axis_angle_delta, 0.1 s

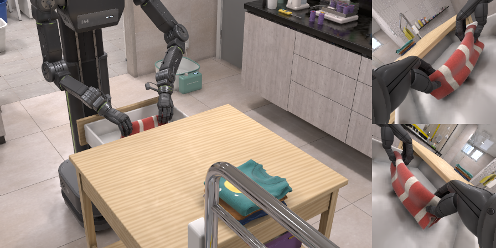R 499 -78 769, 19 25 -95, 86 43 29, 8, tips 15 29 104, 17 50 106, 3 49 105, -11 45 103, -24 45 92. L 498 84 770, 20 -25 -95, -86 42 -29, 6, tips 14 -31 104, 18 -50 105, 3 -50 104, -10 -46 102, -23 -47 92. Base. Camera 2038 -798 1776, -72 48 -50, 55 83 -1

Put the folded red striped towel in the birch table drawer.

right position: -0.9 -0.1 -1.0; rotation: -0.57 0.82 0.01 0.5; gripper: 0.0; thumb: 0.0 2.0 -0.9; index: 0.0 -1.3 -0.5; middle: 0.1 -0.4 -0.2; ring: 0.1 -0.1 -0.1; little: 0.0 0.0 0.0
left position: -0.9 0.1 -1.0; rotation: 0.16 0.99 0.02 0.5; gripper: 0.0; thumb: 0.1 -1.8 -0.8; index: -0.1 1.0 -0.4; middle: 0.1 0.3 -0.2; ring: 0.0 0.1 0.0; little: 0.0 0.0 0.0
base: 0.0 0.0 0.0
